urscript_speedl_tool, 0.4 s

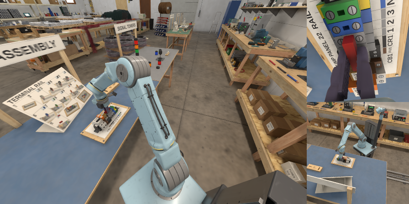R -316 517 480, 0 100 0, 94 0 -34, 11. Base. Camera 1465, 0 67 74, 100 0 0

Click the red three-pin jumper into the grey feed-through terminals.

speedl(in_tool([0.000, 0.000, 0.000, 0.00, 0.00, 0.00]), a=5)
rq_move(163)
set_base([0.000, 0.000, 0.000])
